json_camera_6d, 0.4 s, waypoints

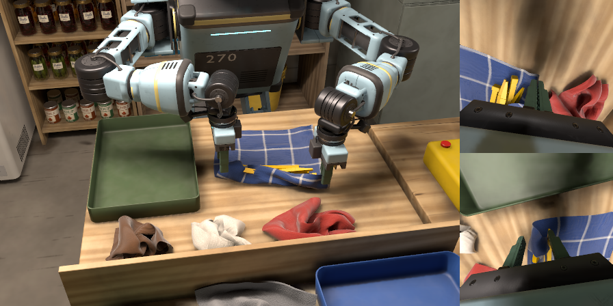R -18 20 1223, 0 79 62, -14 -61 78, 46. L 233 61 1182, 1 78 63, 13 62 -77, 2. Base. Camera 832, -1 -78 -62
{"right": {"position": [-0.018, 0.020, 1.223], "rotation": [-0.991, 0.084, -0.108, -0.137, -0.611, 0.780], "gripper": 0.046}, "left": {"position": [0.233, 0.061, 1.182], "rotation": [0.991, -0.095, 0.096, 0.134, 0.618, -0.774], "gripper": 0.002}, "base": [0.000, 0.000, 0.000]}

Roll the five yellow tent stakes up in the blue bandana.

{"right": {"position": [-0.018, 0.037, 1.237], "rotation": [-0.991, 0.083, -0.107, -0.135, -0.611, 0.780], "gripper": 0.046}, "left": {"position": [0.233, 0.061, 1.182], "rotation": [0.991, -0.095, 0.096, 0.134, 0.618, -0.774], "gripper": 0.000}, "base": [0.000, 0.000, 0.000]}
